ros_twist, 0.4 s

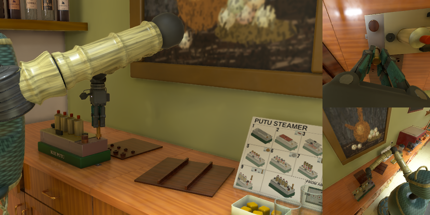R 587 79 176, -1 0 -100, 36 93 0, 17. Base. Camera -324 -1175 536, 71 68 -19, 69 -72 1

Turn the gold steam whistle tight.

twist: {linear: {x: 0.000, y: -0.001, z: -0.001}, angular: {x: -0.01, y: 0.00, z: -1.99}}
gripper: {position: 0.011}
cmd_vel: {linear: {x: 0.000, y: 0.000}, angular: {z: 0.000}}
